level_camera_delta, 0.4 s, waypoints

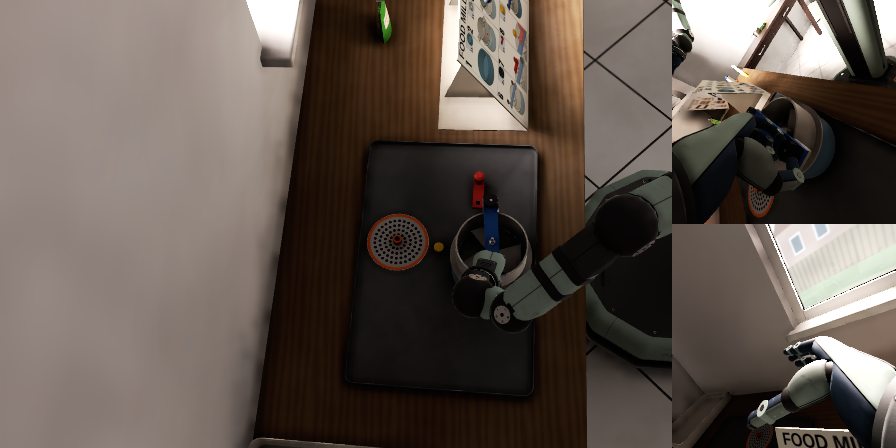R 62 1308 1058, -24 20 -95, -97 -8 23, 81, tips 13 -10 103, 18 89 104, 3 90 105, -11 90 102. L 91 1547 583, 0 100 0, -30 0 -95, 11, tips 14 -22 91, 16 -54 92, 6 -37 53, -8 -36 47. Base. Camera 2463, -12 90 42, 99 13 0

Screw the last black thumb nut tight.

R500500500500500500500 L501501502500535499489t501484491i502518490m500500500r500500500 B500500500
